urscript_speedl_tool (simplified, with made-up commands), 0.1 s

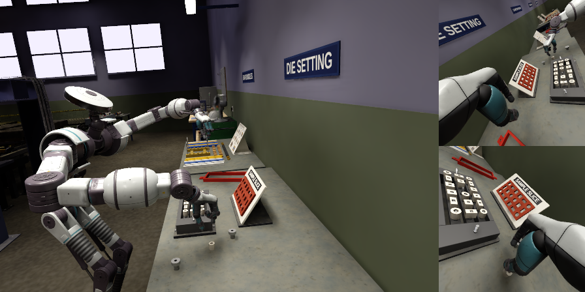R -90 551 1032, 3 100 4, 71 -5 70, 23, tips 21 28 153, 23 88 155, 9 54 93. L -105 312 1705, 13 98 -16, -63 20 75, 9, tips 21 -37 153, 24 -79 154, 9 -54 92. Base. Camera 1497, -2 22 98, 100 8 0

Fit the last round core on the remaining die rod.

right: speedl(in_tool([-0.100, -0.055, 0.117, 0.01, -0.02, 0.05]), a=5)
right: rq_move(206)
right: set_thumb([0.000, 0.000, 0.000])
right: set_index([0.000, 0.000, 0.000])
right: set_middle([0.000, 0.000, 0.000])
left: speedl(in_tool([0.000, 0.000, 0.000, 0.00, 0.00, 0.00]), a=5)
left: rq_move(235)
left: set_thumb([0.000, 0.000, 0.000])
left: set_index([0.000, 0.000, 0.000])
left: set_middle([0.000, 0.000, 0.000])
set_base([0.000, 0.000, 0.00])
